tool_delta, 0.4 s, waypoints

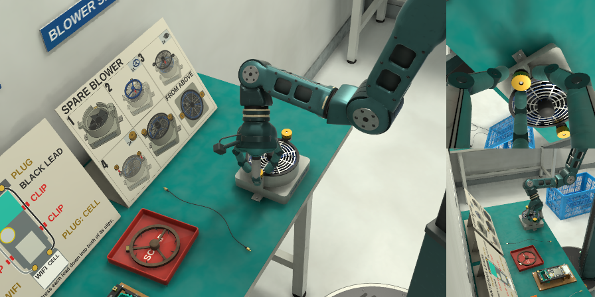R 15 986 912, 0 100 0, 9 0 100, 36, tips 0 -26 152, 23 13 152, -23 13 152. Camera 1076, -5 70 71, 100 7 0

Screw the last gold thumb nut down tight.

R500500500500500501491t500504500i496498500m504498500
